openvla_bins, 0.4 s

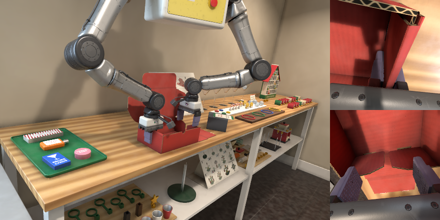R 111 52 1140, -12 96 26, -69 -27 67, 89. L -66 126 996, -11 96 25, -72 10 -69, 9. Base. Camera 1281, 11 -96 -26

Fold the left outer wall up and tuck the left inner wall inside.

128 128 128 128 128 128 245 126 141 131 129 128 127 24 128 128 128
